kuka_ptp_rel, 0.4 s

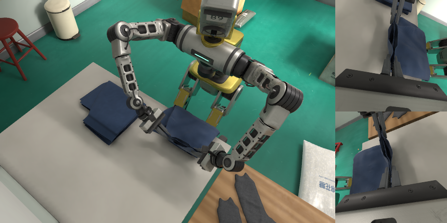R joints 116 14 -140 95 18 30 -96, 434 57 74, -9 76 -64, 99 2 -12, 5. L joints -48 147 3 99 -154 -55 56, 420 201 73, -6 -76 -64, -99 -2 12, 5. Torso joints 302. Base. Camera 870 379 1052, -46 -34 -82, -62 79 2

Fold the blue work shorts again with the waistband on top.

R: PTP_REL {A1 -8.46, A2 -1.22, A3 2.06, A4 -10.78, A5 -6.20, A6 7.76, A7 6.44}
R: GRIP(0.0)
L: PTP_REL {A1 -10.36, A2 -0.27, A3 6.15, A4 -9.90, A5 -3.92, A6 -4.37, A7 6.83}
L: GRIP(0.0)
SET_torso({t1 0.9})
